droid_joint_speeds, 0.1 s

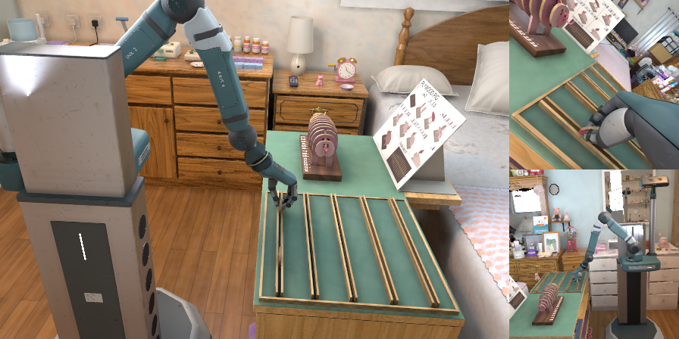R joints 92 37 126 -19 0, 61 -489 48, 0 0 -100, -2 -100 0, 1, tips 15 40 125, 21 55 125, 4 56 125. Torso joints 591. Base. Camera -933 -432 706, 87 2 -49, 4 -100 3

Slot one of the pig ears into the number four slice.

[0.00, -0.18, 0.04, 0.15, 0.00, 1.00, 0.000, 0.000, 0.000, 0.000, 0.000, 0.000, 0.000, 0.000, 0.000, 0.000, 0.000, 0.000, 0.00]
